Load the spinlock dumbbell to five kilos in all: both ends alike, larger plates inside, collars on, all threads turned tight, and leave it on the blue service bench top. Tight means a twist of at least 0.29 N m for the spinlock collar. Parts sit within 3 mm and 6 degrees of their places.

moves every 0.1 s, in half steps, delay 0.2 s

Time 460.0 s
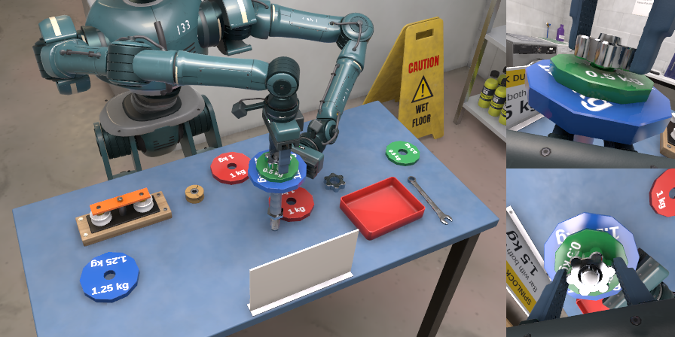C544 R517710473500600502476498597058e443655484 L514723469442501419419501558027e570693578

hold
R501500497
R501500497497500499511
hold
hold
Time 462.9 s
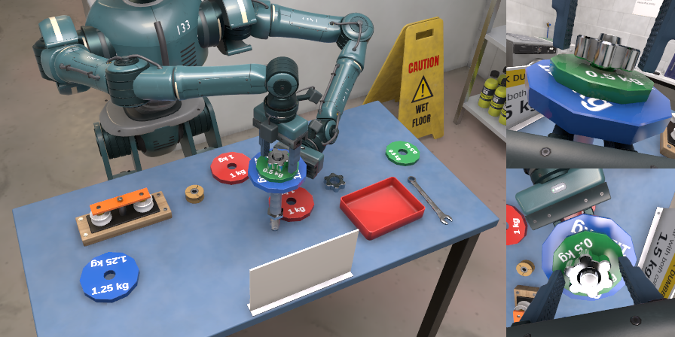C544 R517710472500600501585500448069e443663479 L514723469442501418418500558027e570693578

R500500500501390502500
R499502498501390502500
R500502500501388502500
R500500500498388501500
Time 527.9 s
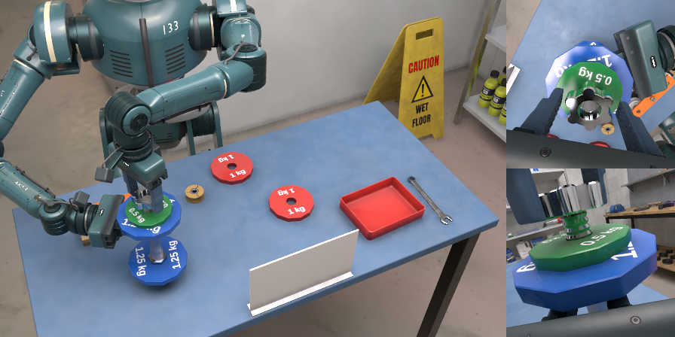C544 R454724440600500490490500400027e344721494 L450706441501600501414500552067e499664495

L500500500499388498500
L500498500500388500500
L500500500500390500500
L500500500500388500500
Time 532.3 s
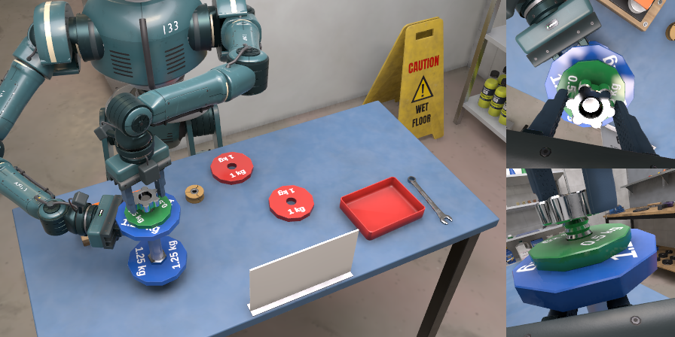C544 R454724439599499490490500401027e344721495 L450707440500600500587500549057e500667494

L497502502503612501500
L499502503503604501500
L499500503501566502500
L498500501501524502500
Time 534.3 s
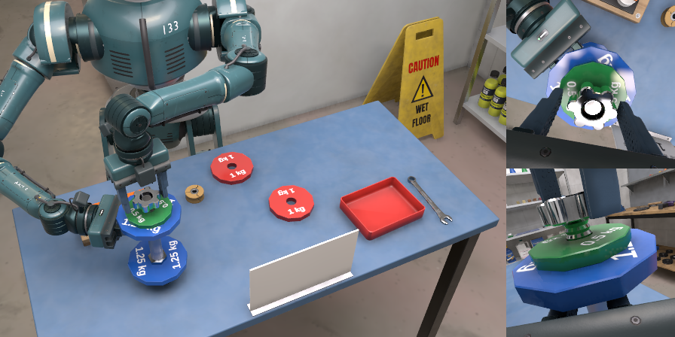C544 R454724440600500490490500400027e344721494 L450707441501600501573499568068e500667494

L500500500499388498500
L500500500499388498500
L498500501497390499500
L500500500498390501500
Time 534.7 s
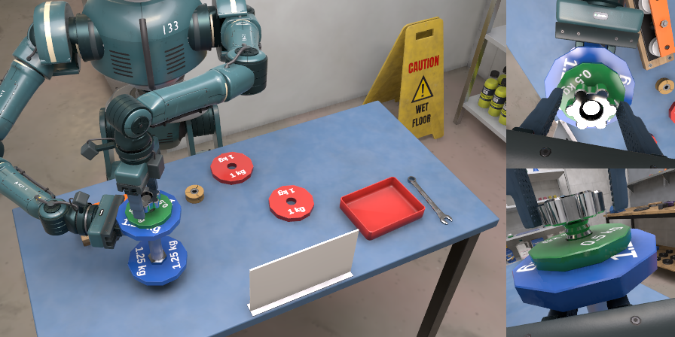C544 R454724440600500490490500400027e344721494 L450707440501600501500499600068e499666495

L500498500500388500500
L500500500500388500500
L500500500499390498500
L502500499499390498500
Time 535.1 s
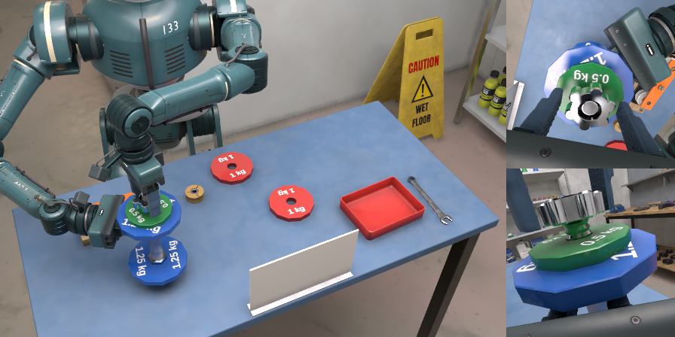C544 R455724440600500490490500400027e344721494 L450707440500600501427500568068e500665495

L500500500500388500500
L500500500500388500500e503490505
L500500500499390498500
L500500500499390498500
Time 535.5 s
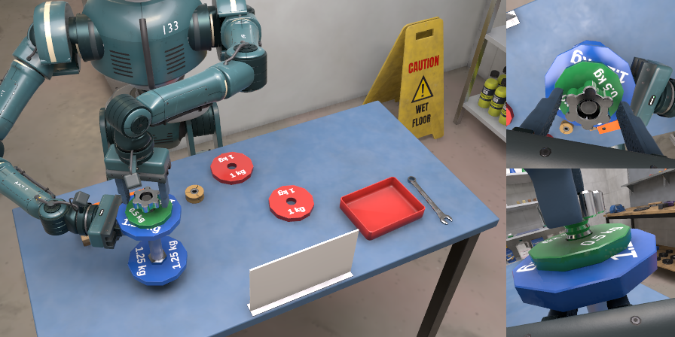C544 R454724440600500490490500400027e344721494 L450707440500600501400500503068e500664495

L500500500500388500500
L501500502500388500500
L500500500499388498500
L500500500499390498500
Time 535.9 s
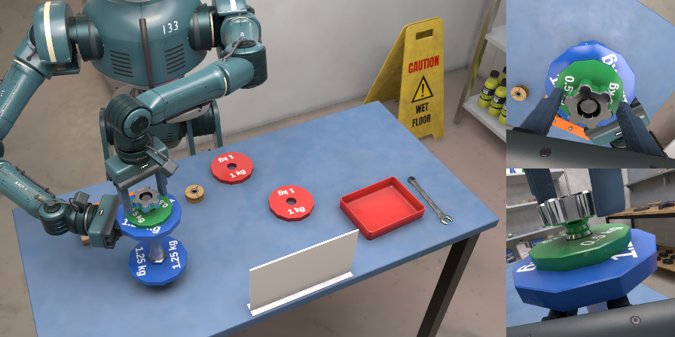C544 R454724440600500490490500400027e344721494 L450707440500600501438501422068e500662495

L500498500500390500500
L500498500500388500500
L500500500499396498500
L500502500500434500500
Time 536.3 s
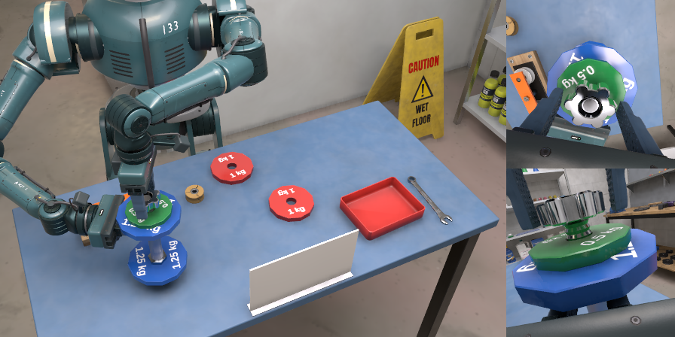C544 R454724440600500490490500400027e344721494 L450707440500600501515501401068e499661496

L500500500
L500500500500496500500
L500500500500500500464
hold
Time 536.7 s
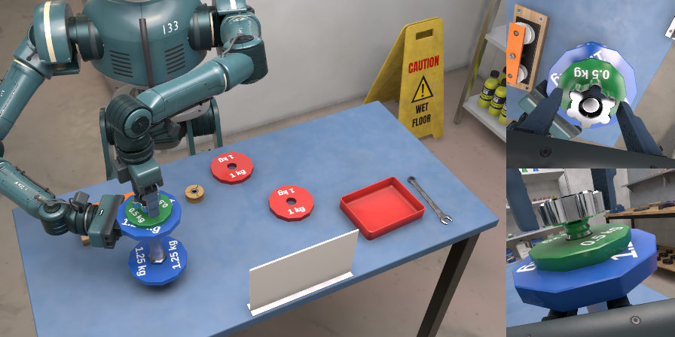C544 R454724440600500490490500400027e344721494 L450707440500600501552501415068e499660496

hold
hold
hold
hold
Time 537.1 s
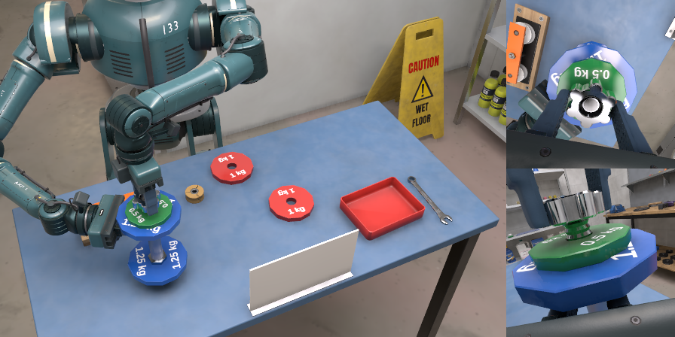C544 R454724440600500490490500400027e344721494 L450707440500600501552501415052e499660496

L501500502500508500500
L501500502500546500500
L500500500500588500500
L500500500500608500500
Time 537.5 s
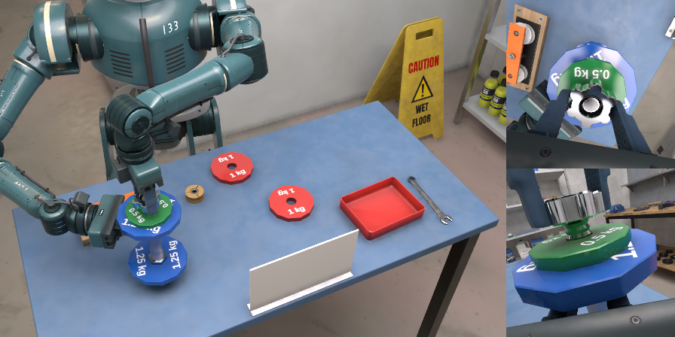C544 R455724440600500490490500400027e344721494 L450707440500600501550501414052e499660496

L500500500500610500500
L500500500501612502500
L500500500501612502500
L500500500501610502500
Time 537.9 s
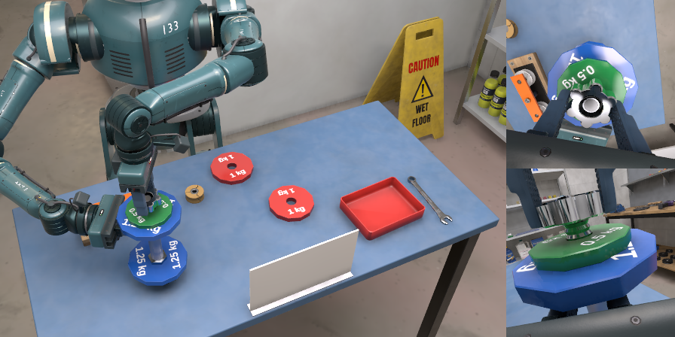C544 R455724439599500490490500401027e344721494 L450707441501600501471501404052e499662495

L499500498501612502500
L499500498501612502500
L499500498499612503500
L497500499499612503500
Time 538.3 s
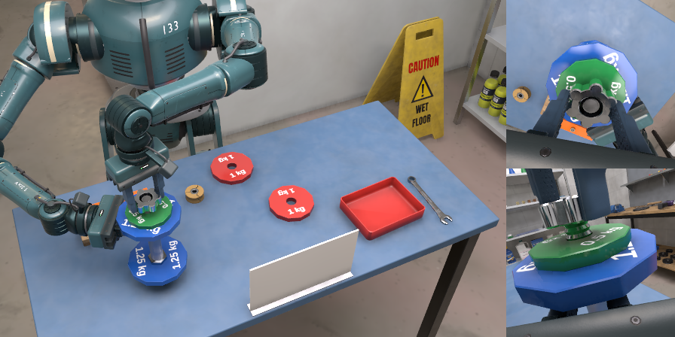C544 R454724439599500490490501401027e344721494 L450707441501600501415501447052e499663495

L497500499499610503500
L497500499499610503500
L497500499502612503500
L496500500502612503500
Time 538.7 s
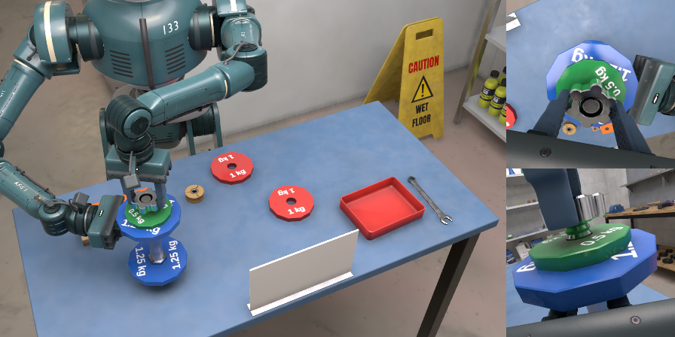C544 R454724439599499490490501401027e344721494 L450708441502600501403501526051e500664495

L496500500502612503500
L494502501502612503500
L496502500504612502500
L494502501504612502500
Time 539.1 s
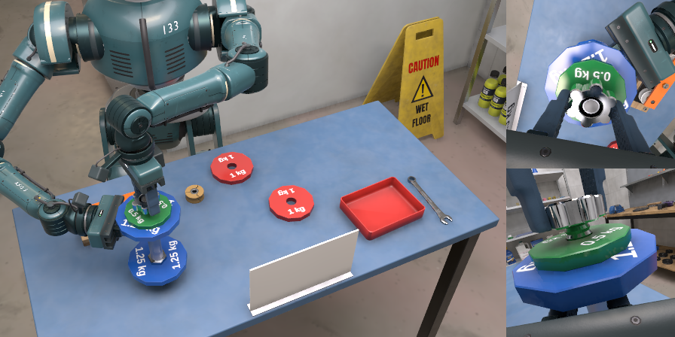C544 R454724439599499490490501401027e344721495 L451708440502600499462501593051e500666495

L495502503504612502500
L495502503504612502500
L495502503505612501500
L495502503505612501500
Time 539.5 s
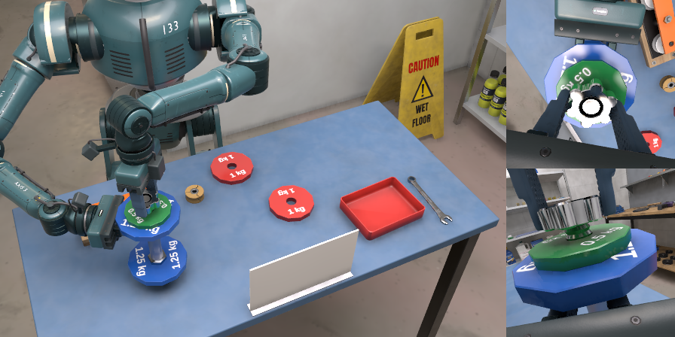C544 R454724439599499490490500401027e344721495 L450708440501600499542501591051e501667494

L495502503504612500500
L498502504503612501500
L498502504503614501500
L498502504503614501500
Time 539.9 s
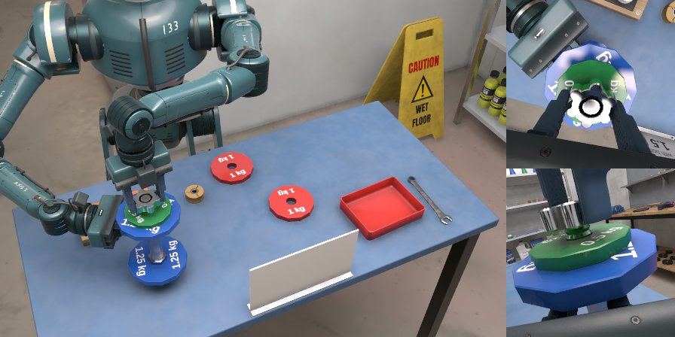C544 R454724439599499490490500401027e344721495 L450708440500600500591500540051e500667494

L497502502503604501500
L497502502503566501500
hold
hold
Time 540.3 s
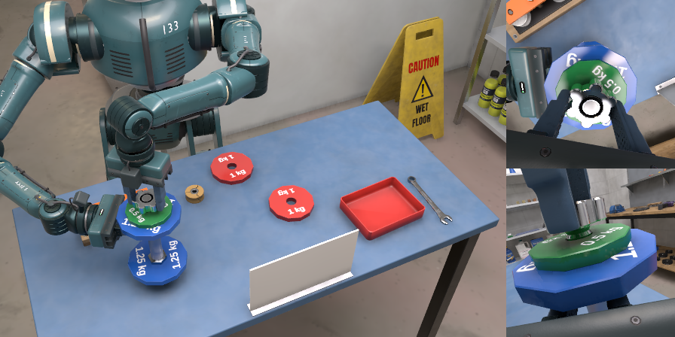C544 R454724440599500490490500401027e344721494 L450708440501600500590499456051e500668494

hold
L499500503501500502516
hold
L500500500
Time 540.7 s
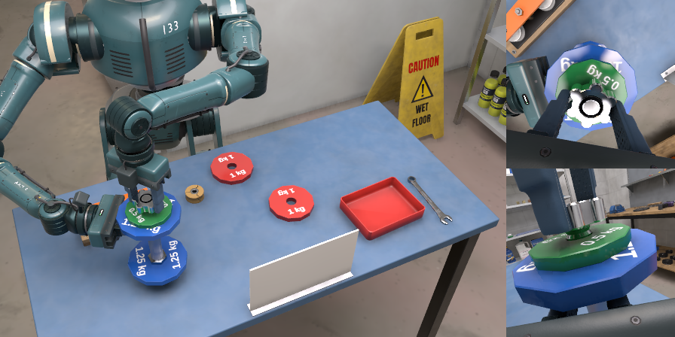C544 R454724440599499490490500401027e344721494 L450708440501600500588499452052e500668494

hold
L500500500502476499500
L500500500500432500500
L500500500500400500500
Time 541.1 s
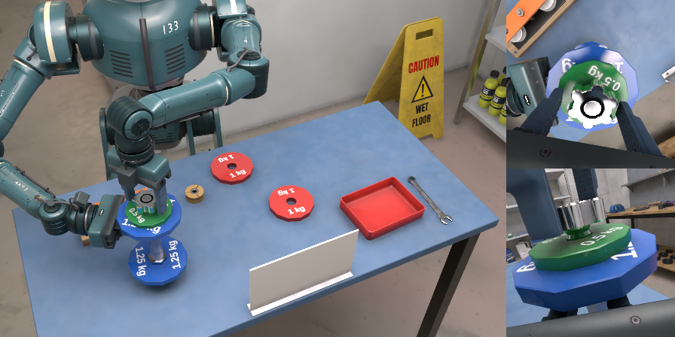C544 R454724440599500490490500401027e344721494 L450708440500600500589500453067e500668494

L500500500500390500500
L500500500499388498500
L500500500499388498500
L501500502500390500500
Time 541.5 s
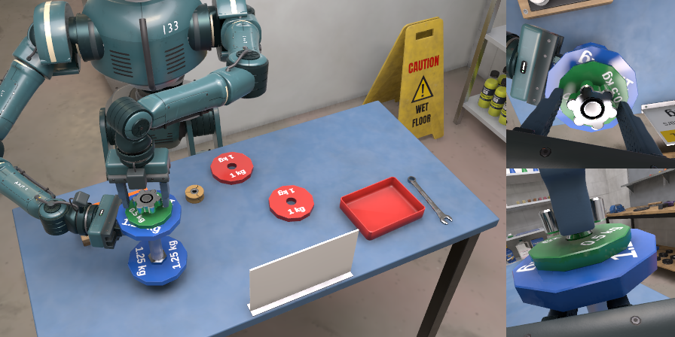C544 R455724440600500490490500400027e344721494 L450708440500600501597500523067e500668494

L500500500500390500500
L500500500499388498500
L500500500499388498500
L500500500498390501500
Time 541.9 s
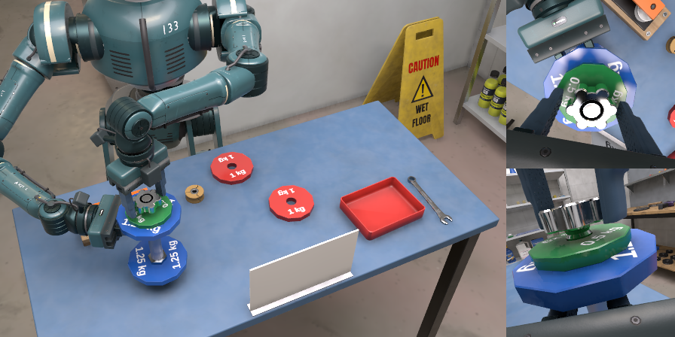C544 R455724440600500490490500400027e344721494 L450708440500600501549499587067e500667494

L500500500498390501500
L500500500499388498500
L500500500499388498500
L500500500500390500500
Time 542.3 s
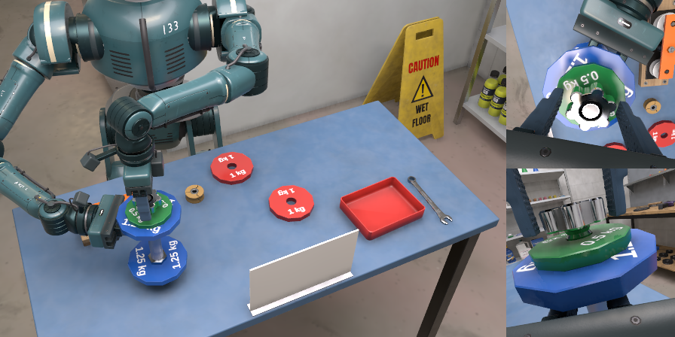C544 R455724440600500490490500400027e344721494 L450708440500600500480500598067e500667494

L500500500500390500500
L500500500499388498500
L500498500499388498500
L500498500500390500500
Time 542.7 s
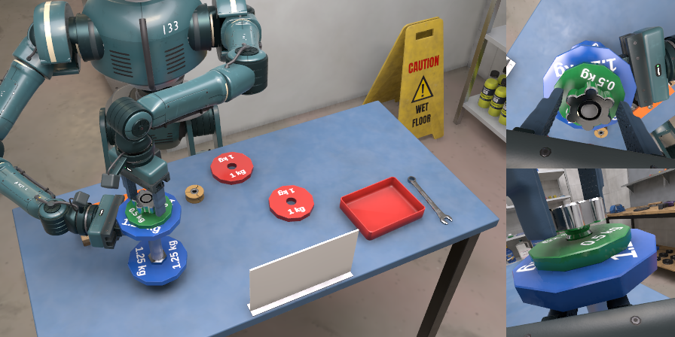C544 R455724440600500490490500400027e344721494 L450709440500600501410500543067e500666495

L500500500498390501500e501486502
L500500500499388498500
L501500502499388498500
L501500502500388500500
